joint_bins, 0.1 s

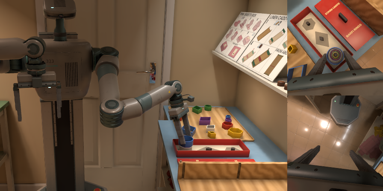R joints 105 33 -88 115 -74 94 -97, 510 -115 274, 0 0 -100, 0 100 0, 128. L joints 68 -13 85 128 126 96 -67, 443 548 69, 26 22 -94, 66 -75 0, 71. Torso joints 669. Base. Camera 1619 -95 694, -90 32 -30, 32 95 4

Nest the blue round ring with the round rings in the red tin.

128 128 128 128 128 128 128 255 127 128 129 127 129 127 128 129 128 128 128 128
